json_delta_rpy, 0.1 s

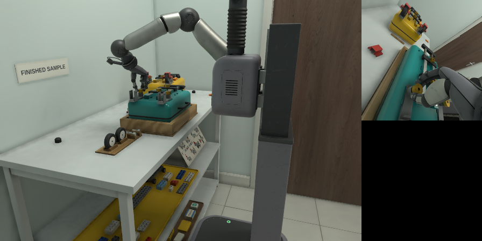R 469 -43 927, 0 1 -100, -40 -92 -1, 20, tips 13 22 104, 21 54 106, 5 56 106, -9 36 47. Base. Camera -99 977 1153, 33 -89 -31, -94 -34 -1

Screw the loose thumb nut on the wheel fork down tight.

{"arm": {"position": {"x": 0.0, "y": 0.1, "z": -0.5}, "rotation": {"roll": -0.2, "pitch": -0.1, "yaw": 6.5}, "grip": 0.35, "thumb": {"thumb_x": -0.2, "thumb_y": -2.0, "thumb_z": 0.0}, "index": {"index_x": 0.1, "index_y": 3.3, "index_z": 0.1}, "middle": {"middle_x": 0.0, "middle_y": 2.0, "middle_z": 0.2}}}
